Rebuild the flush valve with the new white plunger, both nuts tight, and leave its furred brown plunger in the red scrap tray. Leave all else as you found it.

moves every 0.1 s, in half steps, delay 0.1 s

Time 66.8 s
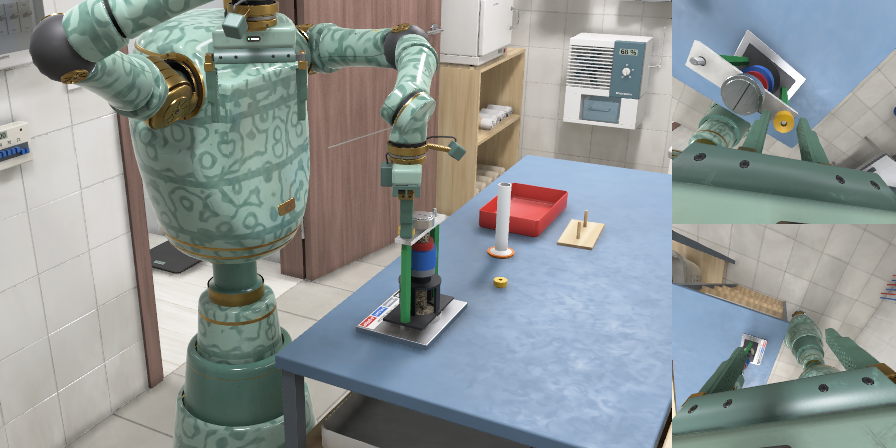C522 R469572535500600500400500496110e403545536 L528635583500600500479500402038e531567654

L500498500502618499500
L498500501502618499500e500520500
L498500501500618500500
L498500501500618500500
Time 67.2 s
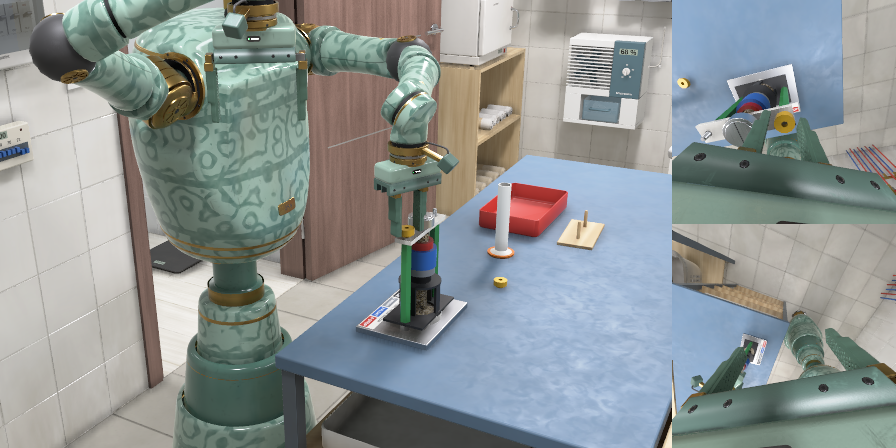C522 R469572535500600500400500496110e403545536 L528635583501600500411501454038e533573654

L501500502500618500500
L501500502500618500500
L498500501500620500500
L498500501500618500500
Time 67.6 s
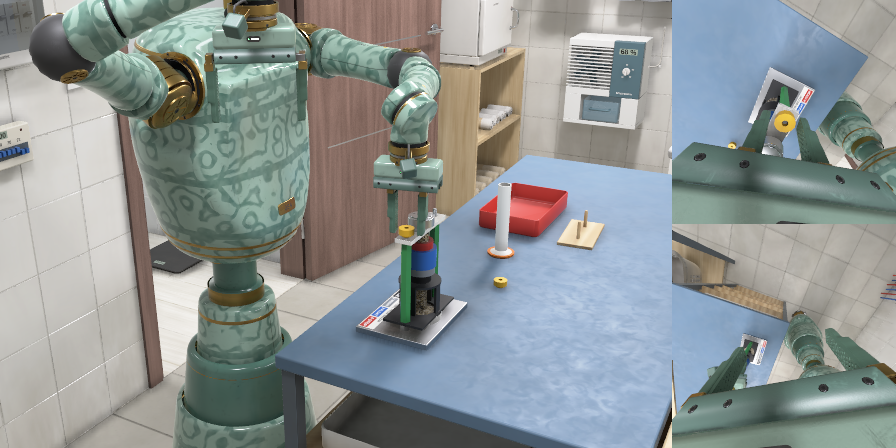C522 R469572535500600500400500496110e403545536 L528635583500600500409500540038e533579655

L500500500500618500500
L500500500499618498500
L499500503499618498500
L499498503502618499500
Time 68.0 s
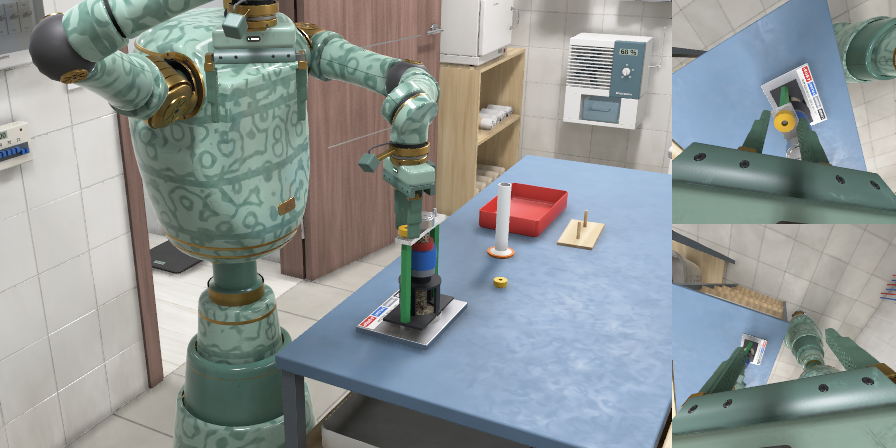C522 R469572535500600500400500496110e403545536 L528635583501600500474500596038e532585655

L500498500502618499500
L500500500500618500500
L500500500500620500500
L500500500500620500500
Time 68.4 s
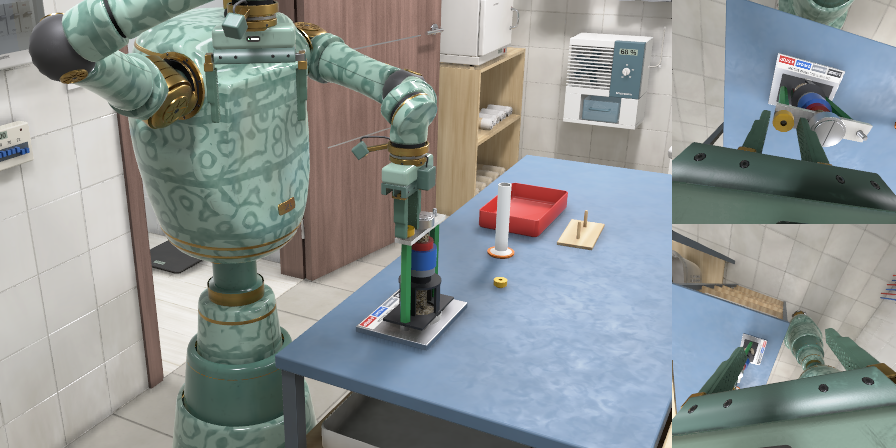C522 R469572535500600500400500496110e403545536 L528635583501600500559499581038e531589654

L498500501500618500500
L498500501500618500500
L498500501500610500500
L501498502500568500500
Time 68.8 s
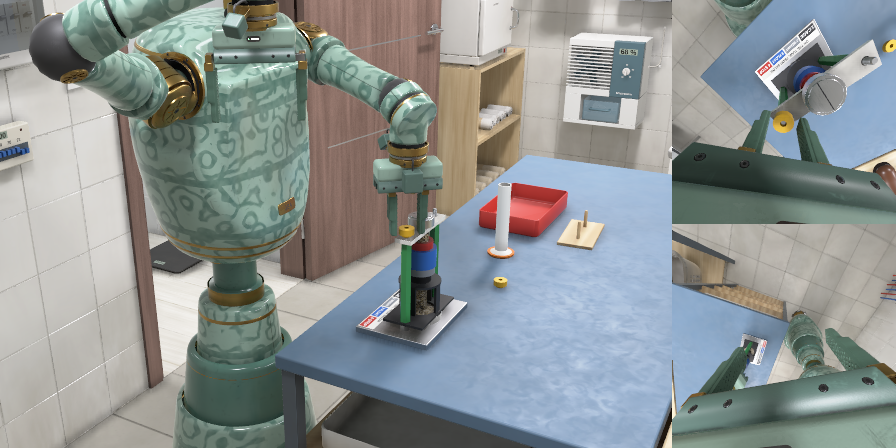C522 R469572535500600500400500496110e403545536 L528635583501600500600499506038e529593653

L501500502500524500500
hold
hold
L498498501500450500462
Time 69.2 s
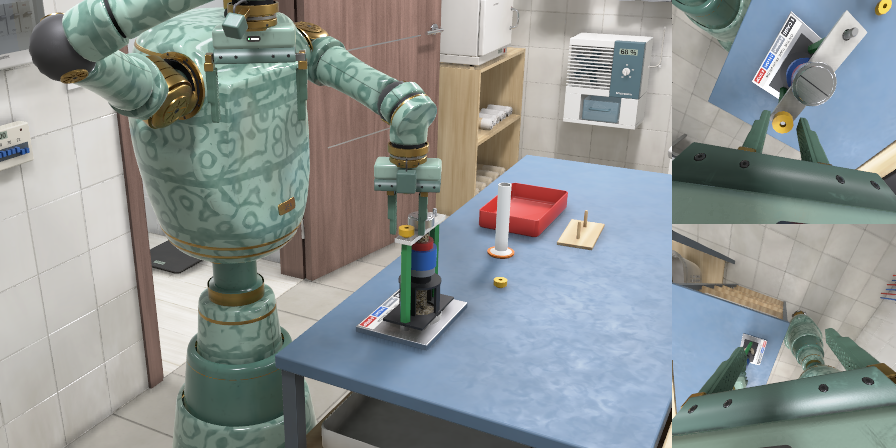C522 R469572535500600500400500496110e403545536 L528635583501600500599499486038e528595653

L498498501500402500500
L501498502500382500500
L501498502500380500500
L501498502499382498500
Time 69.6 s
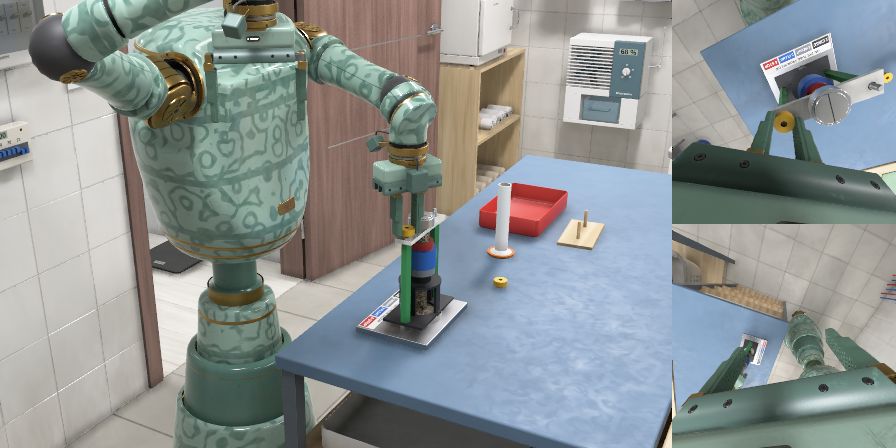C522 R469572535500600500400500496110e403545536 L528635583501600500585499552026e530592654

L501498502499382498500
L501498502500380500500
L501498502500380500500
L501498502500382500500
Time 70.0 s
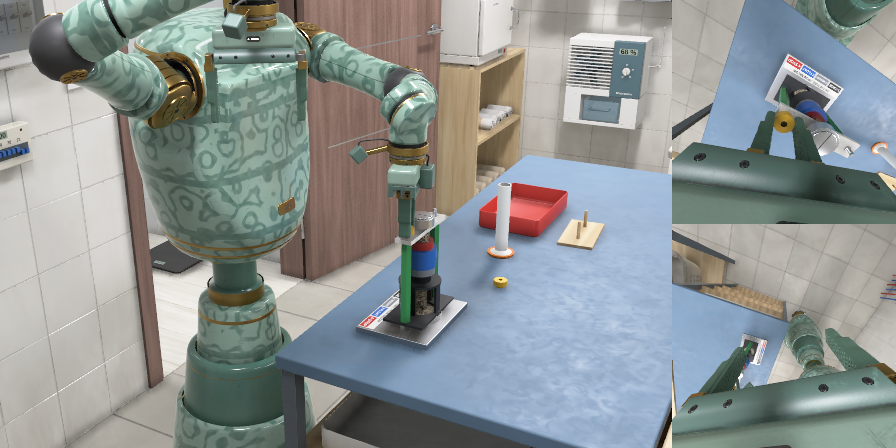C522 R469572535500600500400500496110e403545536 L528635583501600500513500599026e531588654

L501498502500382500500
L501498502499382498500
L501498502499382498500
L501498502499380498500
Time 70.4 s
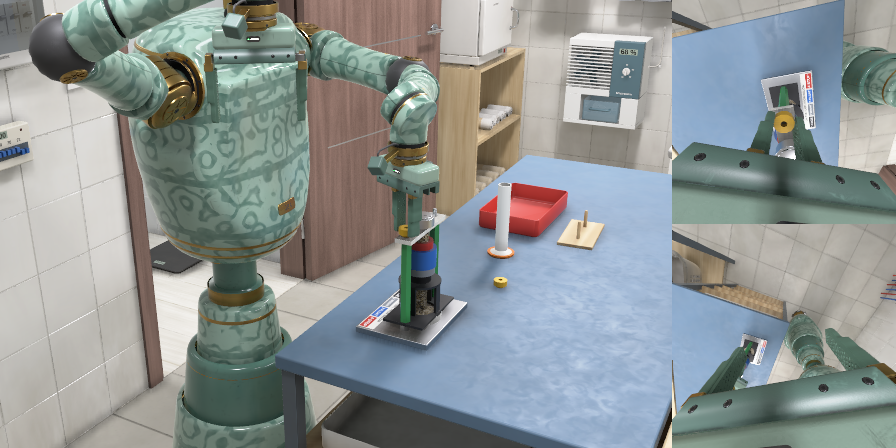C522 R469572535500600500400500496110e403545536 L528635583500600500432500573026e532583654

L501498502499380498500e504468501
L501498502499382498500
L501498502499382498500
L501498502499382498500
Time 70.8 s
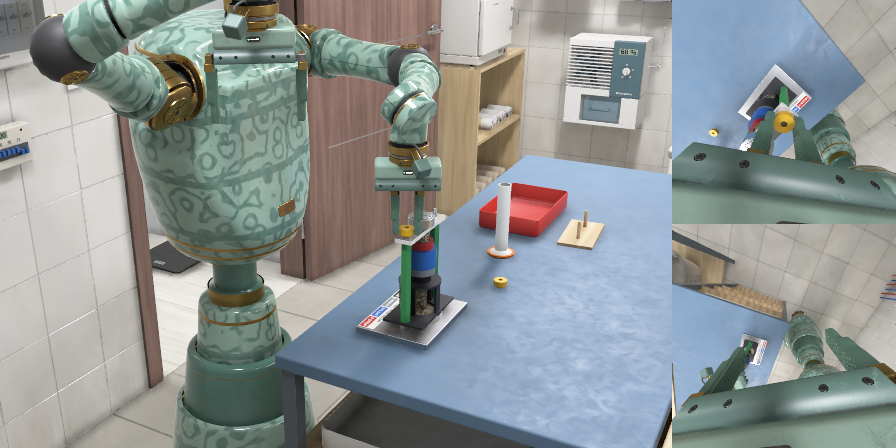C522 R469572535500600500400500496110e403545536 L527635583500600500400500492026e533577655

L501496502499382498500
L501496502500382500500
L501496502500382500500
L501496502500382500500
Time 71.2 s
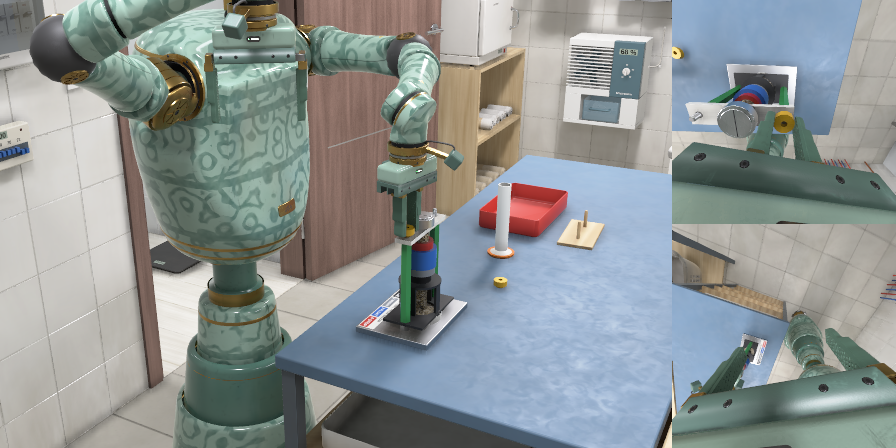C522 R469572535500600500400500496110e403545536 L527635583500600500443500418026e533572654

L499496503500382500500e487462494
L499496503500380500500
L499496503500388500500
L499496503500432500500
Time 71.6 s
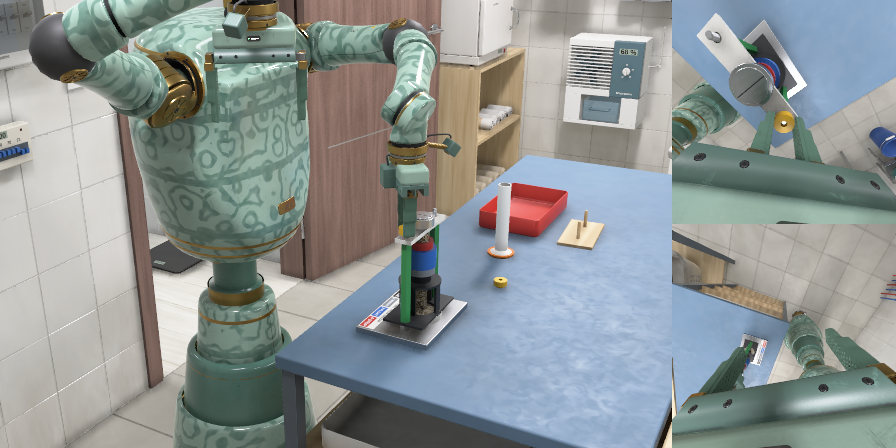C522 R469572535500600500400500496110e403545536 L527635583500600500528500404026e531565653

L499496503500476500500
hold
hold
L499496503502550499512
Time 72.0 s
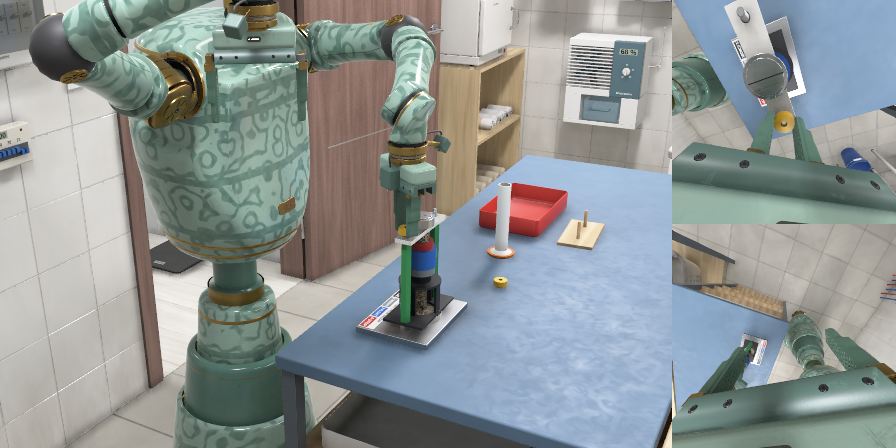C522 R469572535500600500400500496110e403545536 L527635583500600500547500412026e530563653

L499496503502600499500
L501498502500618500500
L501502502500618500500
L500502500500618500500
